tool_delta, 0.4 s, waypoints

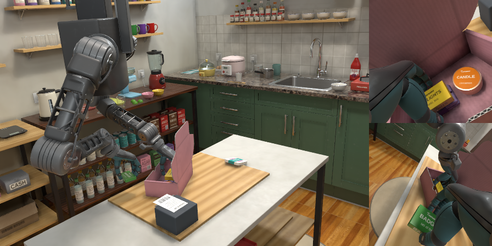R -292 655 1312, 0 100 0, 80 0 59, 45, tips 15 15 124, 21 75 125, 3 75 125, -13 73 122. L -109 718 1421, 0 100 0, -96 0 28, 64, tips 15 -6 125, 21 -86 126, 4 -84 126, -12 -85 122. Base. Camera 768, -2 32 95, 100 7 0

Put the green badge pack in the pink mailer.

R474551483500500537485t500513498i500494499m500497499r500497499 L484506433500501501532t500518498i500480499m500479499r500479500 B500500500
